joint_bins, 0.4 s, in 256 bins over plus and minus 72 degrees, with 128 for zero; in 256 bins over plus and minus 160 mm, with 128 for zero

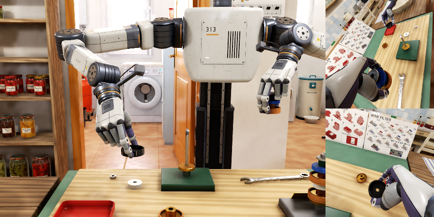R joints 73 69 -90 105 66 -34 58, 575 -274 157, 2 42 -91, 100 -6 0, 33, tips 15 13 124, 15 76 125, 6 45 63, -10 43 56, -22 42 51. L joints 59 53 -60 138 58 -77 38, 408 106 235, 0 0 -100, -76 65 0, 51, tips 16 -13 124, 24 -79 126, 6 -79 126, -10 -43 56, -22 -42 51. Torso joints 729. Base. Camera 1378 -158 423, -98 -5 -20, -5 100 0

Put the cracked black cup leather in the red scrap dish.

120 121 133 113 104 124 161 48 128 128 128 128 128 128 128 128 128 128 128 128 128 128 128 128 128 128 128 128 128 128 97 128 128 128 128 128 128 128 128 128 128 128 128 128 128 128 128 128 128 128
